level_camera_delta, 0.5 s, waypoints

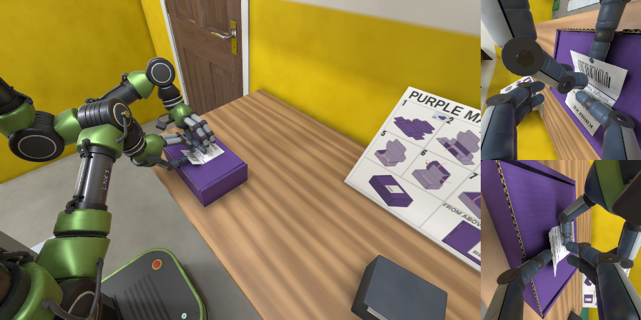R -171 445 471, 64 57 51, 45 -82 35, 19, tips 0 -21 146, 12 16 147, -12 15 146. L -118 438 494, 61 53 -59, -38 85 36, 47, tips 0 32 145, 12 -32 146, -12 -33 147. Base. Camera 1371, -2 71 70, 100 3 0

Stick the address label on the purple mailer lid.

R474497480500500500499t500502498i500501500m500501500 L501503500500500500513t500514500i500500500m500499500 B500500500
